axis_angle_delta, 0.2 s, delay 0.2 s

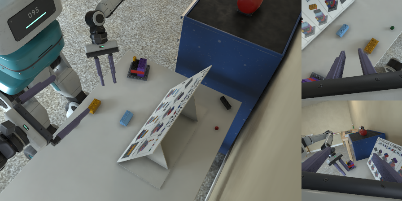R 456 -198 1126, 11 99 -7, 92 -13 -37, 128. L 381 73 859, 43 -38 -82, -67 -74 -1, 39. Base. Camera 893 -520 1824, -26 51 -82, 86 50 4

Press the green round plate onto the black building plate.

right position: 0.0 0.0 0.1
left position: -2.8 -9.3 -0.5; rotation: -0.22 0.09 -0.97 1.5
